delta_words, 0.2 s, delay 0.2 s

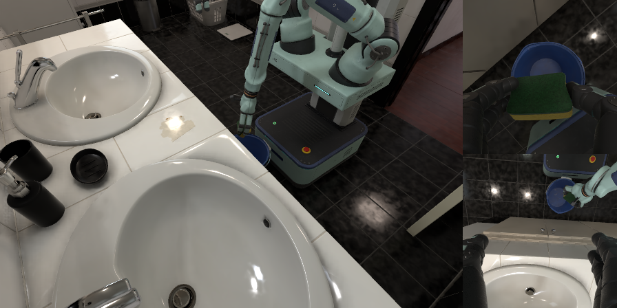R -158 342 1019, 0 100 0, 56 0 -83, 152, tips 0 -92 177, 15 90 178, -15 90 178. L 31 869 911, -19 98 -3, 2 3 100, 72, tips 0 49 177, 15 -41 178, -15 -50 178. Camera 1353, -2 77 64, 100 3 0

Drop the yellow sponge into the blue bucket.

R right 0 L right 8 down 96 away 15 tipaway 1 tipright 6 close 15t500496500i500500500m500505500
